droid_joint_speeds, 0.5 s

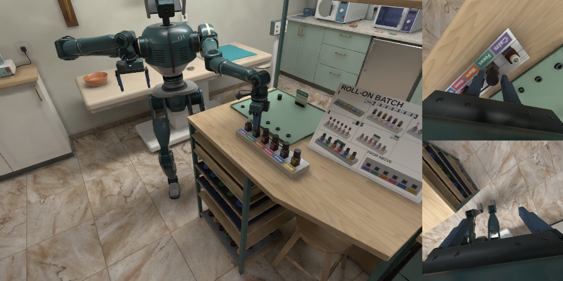R joints 111 54 -91 120 -71 98 -112, 366 -199 232, 0 0 -100, 0 -100 0, 110. L joints 87 -13 86 41 94 90 -156, 632 304 98, 1 1 -100, -79 61 0, 38. Torso joints 445. Base. Camera 1470 -74 685, -79 16 -60, 22 97 -4

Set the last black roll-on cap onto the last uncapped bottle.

[0.00, 0.00, 0.00, 0.00, 0.00, 0.00, 0.00, 0.00, 0.12, -0.07, -0.03, 0.28, -0.05, 0.15, 0.29, 0.66, 0.000, 0.000, 0.000, 0.000]
